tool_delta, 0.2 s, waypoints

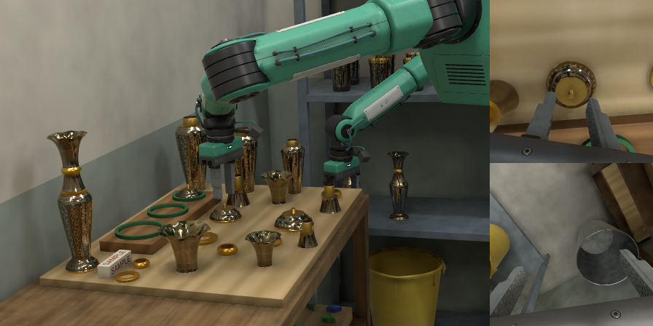R 240 648 2119, 0 100 0, -67 0 -74, 110. L -78 489 1730, 0 100 0, -58 0 -82, 36. Base. Camera 1394, -1 24 97, 100 6 0

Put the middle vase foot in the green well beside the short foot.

R500500500500500500500 L500500510 B500500500
